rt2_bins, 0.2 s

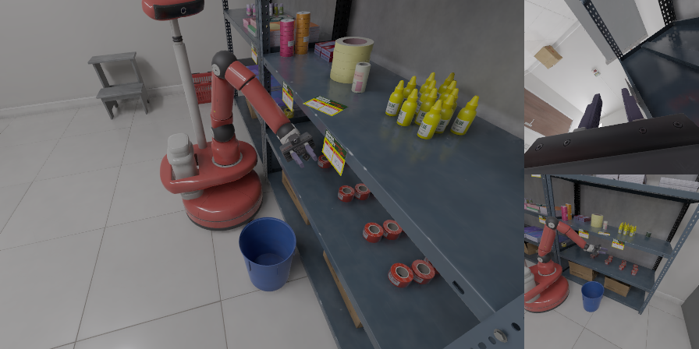R 275 -552 678, -4 -99 14, 93 2 37, 36. Camera -3 -1126 1172, 17 73 -66, 97 -26 -4

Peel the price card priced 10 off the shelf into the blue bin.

0 135 115 133 111 152 122 173
